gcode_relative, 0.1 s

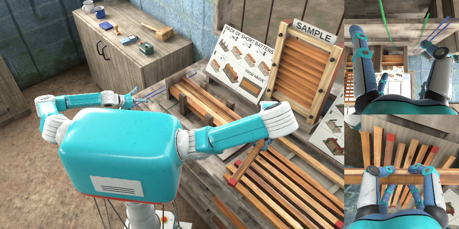R 229 -539 999, 0 0 -100, 27 -96 0, 40, tips 0 -27 122, 27 0 122, 0 27 122, -27 0 122. L 496 94 933, 56 -53 -64, 16 82 -54, 100, tips 0 57 123, 90 0 114, 0 -57 123, -90 0 114. Base. Camera -686 -356 2093, 69 16 -71, 16 -98 -6

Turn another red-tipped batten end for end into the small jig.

T1 G91 G1 X13.3 Y10.8 Z0.8 A-0.1 B0.2 C6.3 S25.8
T2 G91 G1 X0.0 Y0.0 Z0.0 A0.0 B0.0 C0.0 S99.8
